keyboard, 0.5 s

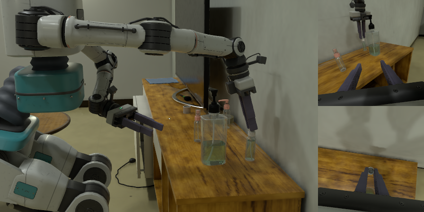R 292 367 1254, 27 96 2, 9 0 -100, 19. L -22 410 1369, 85 26 -47, -48 0 -88, 65. Camera 485, 0 23 97, 100 2 0

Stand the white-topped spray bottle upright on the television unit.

R> d1 w1 z27
